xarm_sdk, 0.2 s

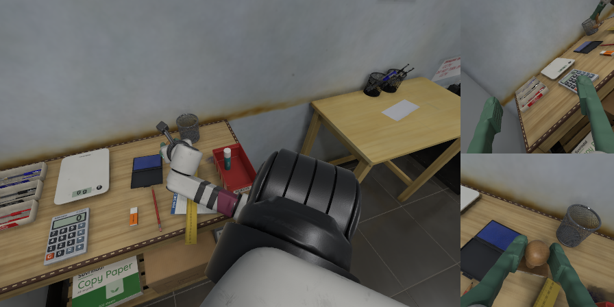R 488 -463 136, 70 -49 -52, -59 -81 -3, 28. L 581 173 208, 45 -89 -7, -85 -40 -35, 100. Camera 84 -71 671, 29 -61 -74, -90 -43 0
right.set_servo_cartesian([488.2, -463.3, 136.4, -176.5, -58.6, -38.8])
right.set_gripper_position(241)
left.set_servo_cartesian([581.4, 172.8, 208.3, -101.5, -69.1, -142.7])
left.set_gripper_position(850)

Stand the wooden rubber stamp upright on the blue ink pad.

right.set_servo_cartesian([539.3, -453.1, 123.5, -177.8, -58.2, -36.3])
right.set_gripper_position(143)
left.set_servo_cartesian([581.4, 172.6, 208.2, -101.3, -69.1, -143.0])
